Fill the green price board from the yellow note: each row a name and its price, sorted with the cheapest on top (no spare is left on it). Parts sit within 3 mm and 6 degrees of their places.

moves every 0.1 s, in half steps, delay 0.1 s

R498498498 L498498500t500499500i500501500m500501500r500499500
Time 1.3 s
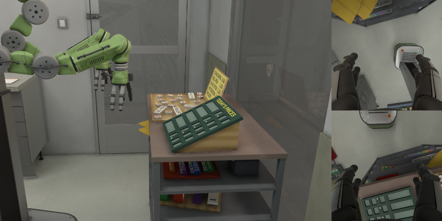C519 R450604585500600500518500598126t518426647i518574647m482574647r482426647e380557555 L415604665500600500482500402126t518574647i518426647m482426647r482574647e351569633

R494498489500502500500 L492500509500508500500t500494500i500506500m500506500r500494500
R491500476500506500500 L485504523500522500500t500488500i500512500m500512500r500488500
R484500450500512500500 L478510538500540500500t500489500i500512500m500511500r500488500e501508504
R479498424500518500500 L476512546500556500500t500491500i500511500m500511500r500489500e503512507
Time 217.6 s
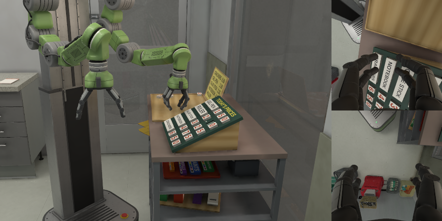C519 R443588505500600500599500516126t518426647i518574647m482574647r482426647e393546560 L511614610490599506593508535039t518528647i518472647m482472647r482528647e451556647

L544488615500470502500
L544492615502470500500
L544496615502470500500
L542500615502470500500
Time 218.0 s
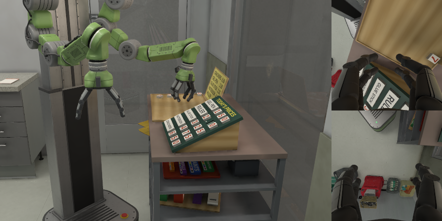C519 R443588505500600500599500516126t518426647i518574647m482574647r482426647e393546560 L520611633486599502584510553039t518528647i518472647m482472647r482528647e454554650

L540502617502470500500
L538504617502470500500
L538506617502470498500
L536508617502470498500
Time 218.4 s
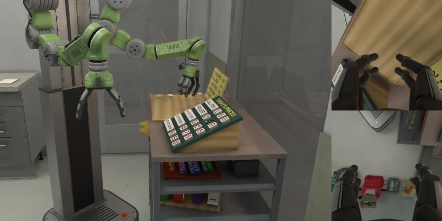C519 R443588505500600500599500516126t518426647i518574647m482574647r482426647e393546560 L528611656485599499571511570039t518528647i518472647m482472647r482528647e460553654

L534510617502470498500
L534510617502470500500
L532512615502470500500
L530514615502472500500
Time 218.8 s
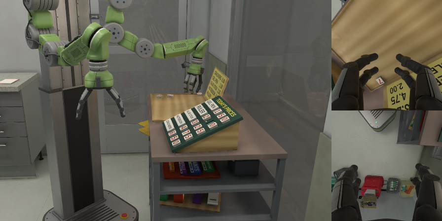C519 R443588505500600500599500516126t518426647i518574647m482574647r482426647e393546560 L536613679486599496554511583039t518528647i518472647m482472647r482528647e470553661

L528516617504470498500
L526516617504470498500
L524518615504470500500
L524518615504470500500
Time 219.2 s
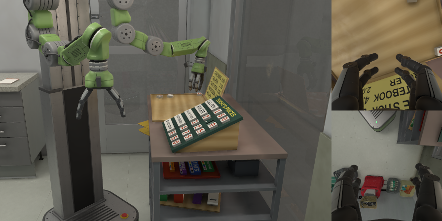C519 R443588505500600500599500516126t518426647i518574647m482574647r482426647e393546560 L542616702487599493536511593039t518528647i518472647m482472647r482528647e481551673

L522520615508470496500
L518520615518472489500
L514522608528474485500
L509524592533480481500
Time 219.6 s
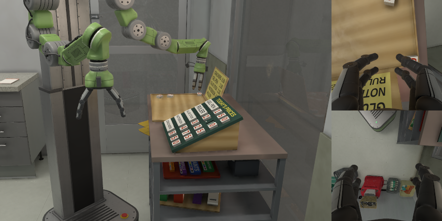C519 R443588505500600500599500516126t518426647i518574647m482574647r482426647e393546560 L547621726490599496517506598039t518528647i518472647m482472647r482528647e490546686

L504530568531486483500
L499536540524492489500
L499530518516498493500
L498516506
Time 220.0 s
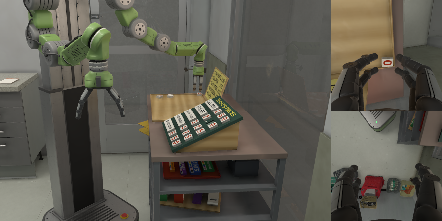C519 R443588505500600500599500516126t518426647i518574647m482574647r482426647e393546560 L549627741499599514505486599039t518528647i518473647m482472647r482528647e488549688

hold
hold
hold
hold
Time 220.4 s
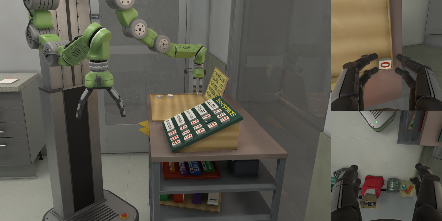C519 R443588505500600500599500516126t518426647i518574647m482574647r482426647e393546560 L549629742501598517505483598039t518528647i518473647m482472647r482528647e487551687

hold
L498498498
hold
L496498498
hold
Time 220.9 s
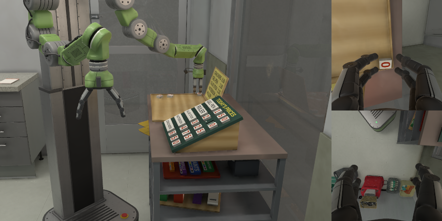C519 R443588505500600500599500516126t518426647i518574647m482574647r482426647e393546560 L549629742501598517505483598039t518528647i518473647m482472647r482528647e487551687

hold
L498516500
L498532500
L498530498
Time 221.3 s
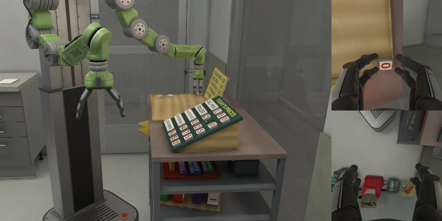C519 R443588505500600500599500516126t518426647i518574647m482574647r482426647e393546560 L549631742501598517505483598039t518528647i518473647m482472647r482528647e487551687

L498514498
L496502490492500500500
L495498480482500501500
L495498476478500501500
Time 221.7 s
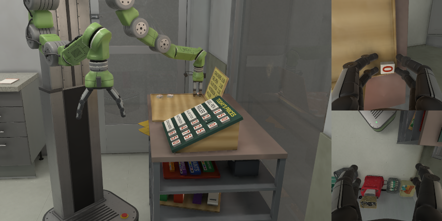C519 R443588505500600500599500516126t518426647i518574647m482574647r482426647e393546560 L549634740500599514505486599039t518528647i518473647m482473647r482528647e488550688

L497498476480500501500
L495500484484500501500
Lt500497500i500504500m500504500r500497500
L496500500496500500500t500497500i500506499m500506499r500495499
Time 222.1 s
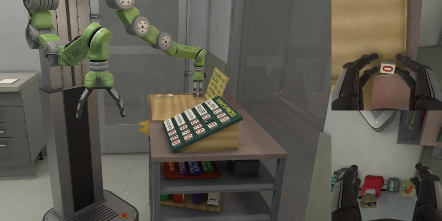C519 R443588505500600500599500516126t518426647i518574647m482574647r482426647e393546560 L548635736500600501506499600039t518528647i518473647m482473647r482528647e490547691

Lt500486496i500520494m500520494r500480494
Lt500499500i500502500m500502500r500498500
L496496498t500491497i500513496m500517495r500483495
L498486500t500504502i500492502m500500501r500499500
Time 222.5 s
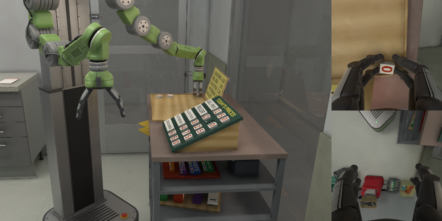C519 R443588505500600500599500516126t518426647i518574647m482574647r482426647e393546560 L548635736499600500506500600020t518520645i518484645m482477647r482524647e491547692

L498476500i500493502r500499500
L498462500m500500499
L496454498m500501499
L496466498t500501500m500502499r500498500
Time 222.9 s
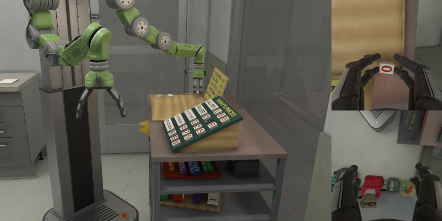C519 R443588505500600500599500516126t518426647i518574647m482574647r482426647e393546560 L549630736500600501506500600028t518522647i518478647m482475647r482525647e490547691

Li500499500
L498496500r500497500
Lm500503499
L498498500r500497499
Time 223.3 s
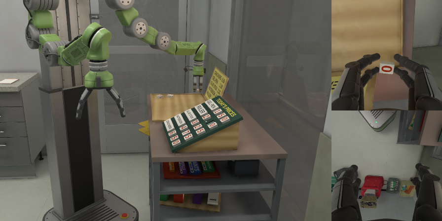C519 R443588505500600500599500516126t518426647i518574647m482574647r482426647e393546560 L549627736500600500506500600030t518523647i518477647m482475647r482524647e489547690

hold
Lr500497499
Lm500503500
L496494494500500498500m500504500
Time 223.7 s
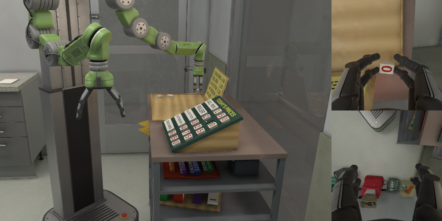C519 R443588505500600500599500516126t518426647i518574647m482574647r482426647e393546560 L549627736499600500506500600030t518523647i518477647m482476647r482524647e489547690

L497484472500502498500r500496499e487506480
L496472446500506498500m500504499
L495460420502512496500m500504499
L495456404502518494500
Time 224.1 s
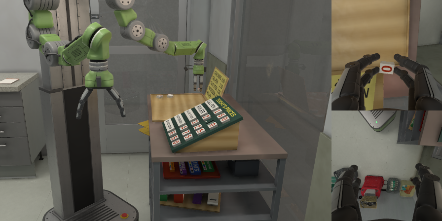C519 R443588505500600500599500516126t518426647i518574647m482574647r482426647e393546560 L548623729501600501508499600030t518523647i518477647m482476647r482524647e486549686

L494456394502522494500m500504499
L496460390502524492500
L496464390504526492500m500505498
L496466390504526494500r500495498
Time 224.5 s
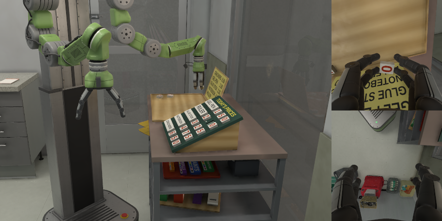C519 R443588505500600500599500516126t518426647i518574647m482574647r482426647e393546560 L548615707507600503523496597030t518523647i518477647m482476647r482524647e476555672

L498468390502526494500
L498470388502524494500
L496472386504524492500
L494472386506524492500m500505499r500495499
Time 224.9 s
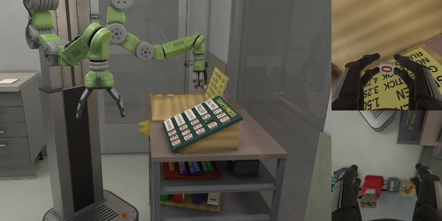C519 R443588505500600500599500516126t518426647i518574647m482574647r482426647e393546560 L548608685512599504540491591030t518523647i518477647m482476646r482524646e468557662

L494476386506526494500
L496478386504526494500
L494480388504524494500m500506499r500494499
L494480388506524494500
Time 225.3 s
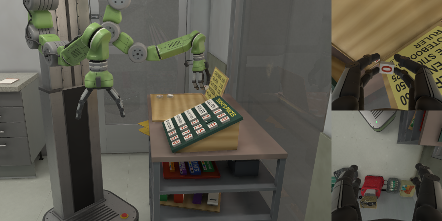C519 R443588505500600500599500516126t518426647i518574647m482574647r482426647e393546560 L548603661518598506555485582030t518523647i518477647m482476646r482524646e462558655

L494482388506524494500
L494484386506524494500
L492488386506524494500
L492488386506524494500
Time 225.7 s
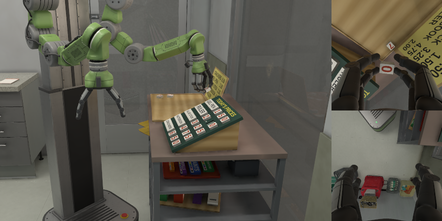C519 R443588505500600500599500516126t518426647i518574647m482574647r482426647e393546560 L547600638523597508567478571030t518523647i518477647m482476647r482524647e459559650

L492490386506524494500
L490492386508524494500
L490496386508524494500
L490498386508524494500m500507498r500493499
